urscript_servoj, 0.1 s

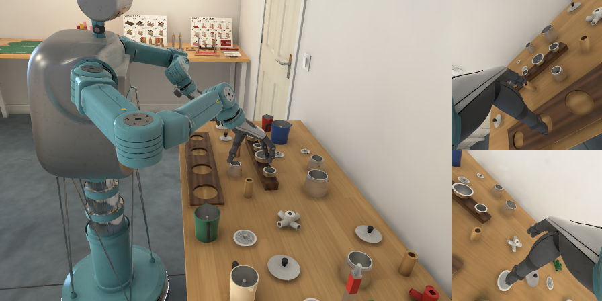R joints 86 70 -81 123 57 -70 57, 482 -297 1036, 0 0 -100, 100 0 0, 96, tips 15 -12 123, 21 106 124, 4 106 125. L joints 78 34 -86 134 38 -100 94, 399 90 983, 0 0 -100, -100 0 0, 96, tips 15 12 123, 21 -106 124, 4 -106 125. Torso joints 340. Base. Camera 222 -1137 1532, 19 86 -48, 98 -19 5
servoj([1.5077, 1.2259, -1.4092, 2.1383, 1.0017, -1.2165, 0.9926]) # right
rq_move(0) # right
set_thumb([0.015, -0.012, 0.123]) # right
set_index([0.021, 0.106, 0.124]) # right
set_middle([0.004, 0.106, 0.125]) # right
servoj([1.3584, 0.5883, -1.5057, 2.3351, 0.6621, -1.7405, 1.6331]) # left
rq_move(0) # left
set_thumb([0.015, 0.012, 0.123]) # left
set_index([0.021, -0.106, 0.124]) # left
set_middle([0.004, -0.106, 0.125]) # left
set_torso([0.340])
set_base([0.000, 0.000, 0.0000])

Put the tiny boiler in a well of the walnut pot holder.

servoj([1.5062, 1.2243, -1.4086, 2.1346, 1.0022, -1.2155, 0.9898]) # right
servoj([1.3587, 0.5864, -1.5057, 2.3315, 0.6628, -1.7396, 1.6318]) # left
set_base([0.001, -0.001, 0.0024])
